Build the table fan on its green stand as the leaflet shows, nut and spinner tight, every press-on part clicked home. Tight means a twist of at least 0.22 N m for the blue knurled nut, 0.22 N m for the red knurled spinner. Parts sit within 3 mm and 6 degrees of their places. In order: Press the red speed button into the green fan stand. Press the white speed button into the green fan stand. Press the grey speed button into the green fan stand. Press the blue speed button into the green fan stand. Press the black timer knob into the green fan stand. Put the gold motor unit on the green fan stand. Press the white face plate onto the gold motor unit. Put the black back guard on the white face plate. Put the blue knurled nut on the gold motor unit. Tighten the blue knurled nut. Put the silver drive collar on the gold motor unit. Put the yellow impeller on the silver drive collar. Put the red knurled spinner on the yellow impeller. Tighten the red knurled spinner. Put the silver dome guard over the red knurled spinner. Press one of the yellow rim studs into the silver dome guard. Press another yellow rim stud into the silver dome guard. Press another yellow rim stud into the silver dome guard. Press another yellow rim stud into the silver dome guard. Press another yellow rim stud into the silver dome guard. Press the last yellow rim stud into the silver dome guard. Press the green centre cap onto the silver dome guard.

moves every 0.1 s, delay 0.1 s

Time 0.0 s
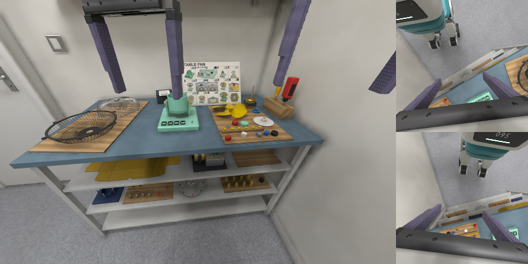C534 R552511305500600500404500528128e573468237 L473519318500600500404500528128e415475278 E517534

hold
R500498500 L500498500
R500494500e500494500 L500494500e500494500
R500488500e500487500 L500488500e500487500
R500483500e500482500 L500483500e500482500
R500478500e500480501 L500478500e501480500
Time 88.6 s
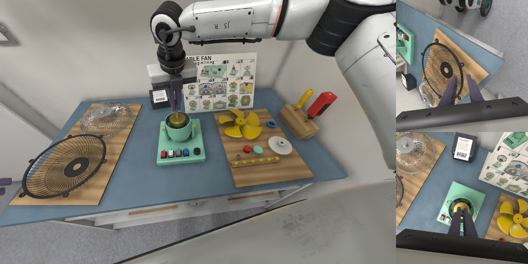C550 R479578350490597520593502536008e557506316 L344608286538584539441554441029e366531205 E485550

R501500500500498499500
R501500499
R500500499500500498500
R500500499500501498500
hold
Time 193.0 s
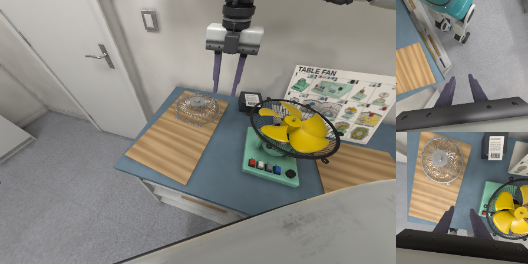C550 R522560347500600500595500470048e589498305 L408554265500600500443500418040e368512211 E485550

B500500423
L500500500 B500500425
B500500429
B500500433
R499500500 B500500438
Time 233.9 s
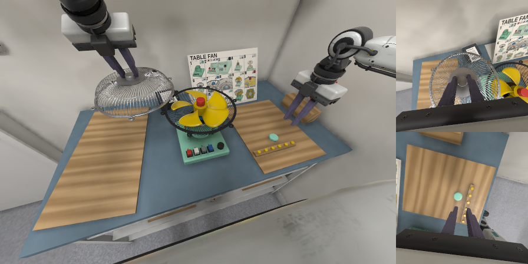C550 R595592344499600500538500407026e628523278 L446549358491587549599500517030e403497267 E485550

R543542497500498499500 L555492485500514500500
R533544497 L555494485500514500500e518493507
R519538498 L555497485500514500500e519494507
R507527499 L555500485500514499500e520497508
R501514500 L552507486500514499500e520500509
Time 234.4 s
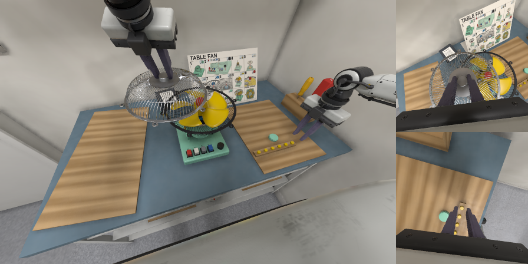C550 R613614343500600499540500408026e632530272 L477546349504587549599501490030e412494271 E485550

L546513487500512500500
L530518491500508500500
L513519496
L503512499500501499500
L500504499
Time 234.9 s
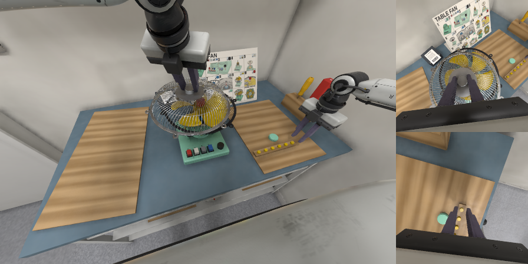C550 R613616343500600500540500408026e632531272 L494554345512587548597500475030e420496275 E485550

R500500500
hold
hold
R499509500 L506501507
R498517499 L513502513
R499520499 L518504518
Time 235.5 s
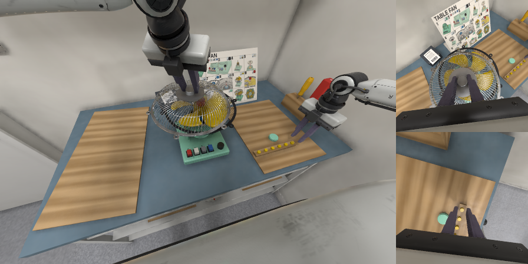C550 R613618343500600500540500408026e631530273 L496555347513587548597500475030e424498277 E485550

R499517500 L519506520500500500500
R500509500 L513510514
L506512507
L501509502
L500504500
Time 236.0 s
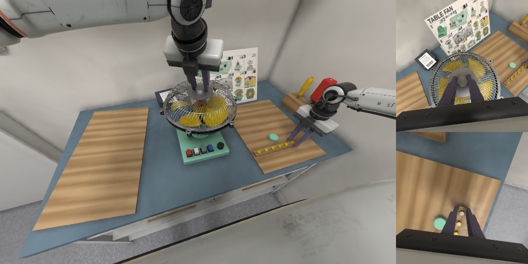C550 R612624342500600500540500408026e631530274 L502560354512587548597500475030e431502281 E485550

L500503499e501498500
Re500504499 L500503499e501498500
Le501499500
hold
hold
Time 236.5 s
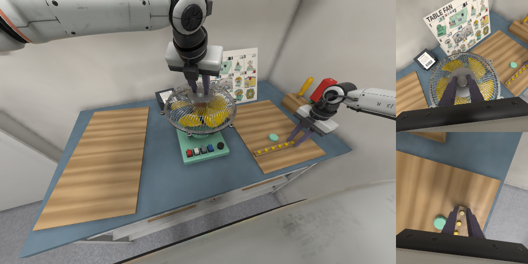C550 R612624342500600500540500408026e631532274 L502562354512587548597500475030e431502281 E485550

hold
R500500500500500500474 L500500500499500500511
hold
L500500500500500500500
hold
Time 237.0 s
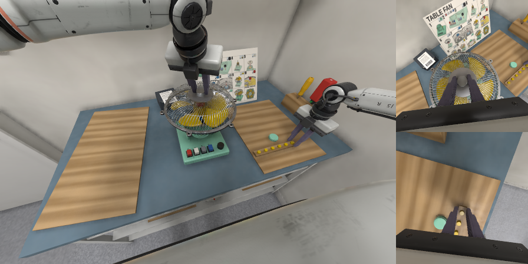C550 R612624342500600500540500408014e631531274 L502562354512587547597500475041e431502281 E485550

hold
hold
R499487500 L496491497499499500500
R496472501 L488483493498496501500
R480463505500501500500 L472484482496492501500
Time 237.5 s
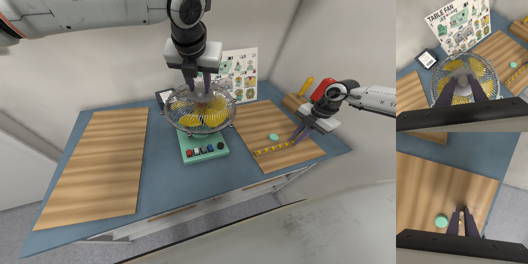C550 R612620342500600500540500408013e631531273 L501559353511588547597500476041e430501280 E485550

R462460510500502500500 L457491472493488501497e471486486
R451460513499502500500 L448496468491485501500e467487483
R448461514499503500500 L445498467490484501500e466491482
R448463514499503500500 L446498467490485501500e465494481
R447463514500502500500 L446499466490485500500e465496479
